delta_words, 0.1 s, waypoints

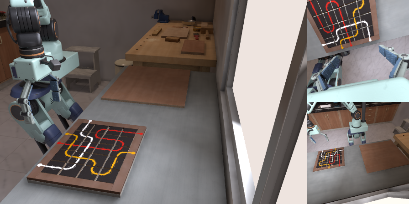R -338 395 699, 1 100 0, -19 0 -98, 138. Base. Camera 573, 1 45 89, 100 -2 0

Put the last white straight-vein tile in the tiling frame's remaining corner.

R down 2 tipleft 1
